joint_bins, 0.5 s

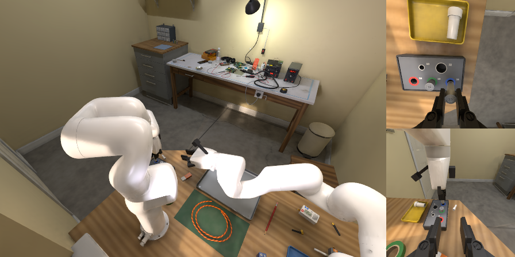R joints 11 70 71 106 11 -19 -78, 357 339 168, 0 94 -34, 100 0 0, 34. L joints -48 -13 9 155 4 38 138, 318 539 95, 0 -1 -100, 0 100 -1, 19. Camera -88 43 816, 64 38 -66, 51 -86 0

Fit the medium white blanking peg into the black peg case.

128 128 128 128 128 128 128 97 128 130 128 129 128 124 128 0
